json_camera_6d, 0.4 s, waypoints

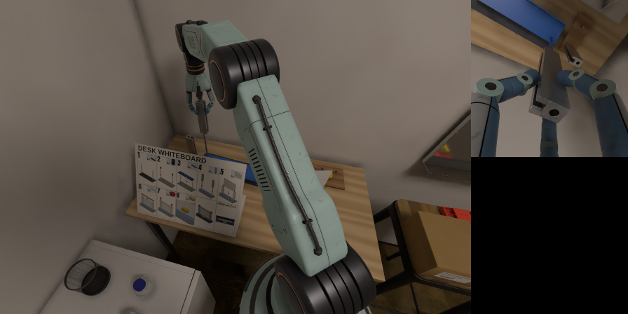R -130 -184 796, 0 66 75, -95 -24 21, 23, tips 0 -21 147, 16 9 148, -17 9 148. Base. Camera 805, 0 -66 -75
{"arm": {"position": [-0.130, -0.184, 0.796], "rotation": [-0.321, 0.710, -0.627, -0.947, -0.240, 0.213], "gripper": 0.023, "thumb": [0.000, -0.021, 0.147], "index": [0.016, 0.009, 0.148], "middle": [-0.017, 0.009, 0.148]}, "base": [0.000, 0.000, 0.000]}

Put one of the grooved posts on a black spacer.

{"arm": {"position": [-0.130, -0.120, 0.870], "rotation": [-0.321, 0.708, -0.629, -0.947, -0.240, 0.214], "gripper": 0.009, "thumb": [0.000, -0.015, 0.145], "index": [0.003, 0.005, 0.142], "middle": [-0.003, 0.004, 0.142]}, "base": [0.000, 0.000, 0.000]}
